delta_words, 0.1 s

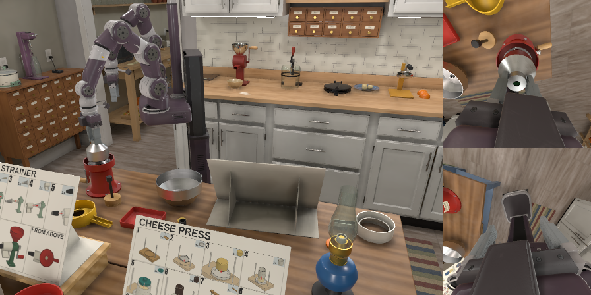R -573 483 1784, 0 100 0, -17 0 99, 94. L -555 561 1370, 1 100 1, -71 0 70, 39. Base. Camera 1588, -1 40 91, 100 1 0

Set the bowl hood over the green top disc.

R right 0 L left 1 down 5 close 38 B500500500
